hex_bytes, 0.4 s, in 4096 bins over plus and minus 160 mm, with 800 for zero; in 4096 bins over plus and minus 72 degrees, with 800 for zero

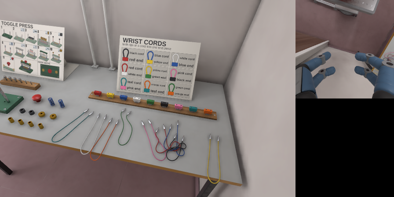R -28 282 -85, 0 100 0, -12 0 99, 57, tips 18 -41 143, 18 31 132, -18 31 132, -18 -31 132. Camera 622, 2 67 74, 100 -3 0

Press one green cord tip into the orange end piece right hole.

7A7BED800800800732BD680089E7988007AA8038007AA803800855803
